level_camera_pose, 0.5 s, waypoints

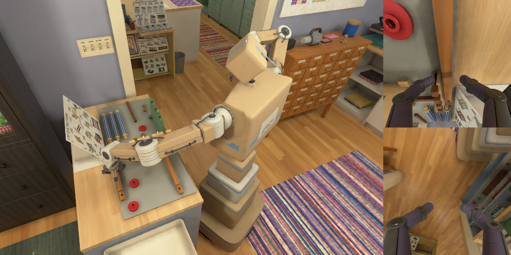R 320 818 1376, -13 99 11, -65 0 -76, 50, tips 0 -34 146, 0 33 147. L -391 1048 747, -17 91 38, -91 0 -41, 45, tips 0 31 146, 0 -31 147. Base. Camera 1116, 2 69 73, 100 -3 0
R580704594487599511435500424050t500500500i500500500 L402762437483591538409500459045t500500500i500500500 B500500500

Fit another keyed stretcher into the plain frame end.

R580704594488599511435500424050t500499500 L400772441t500501500i500500499
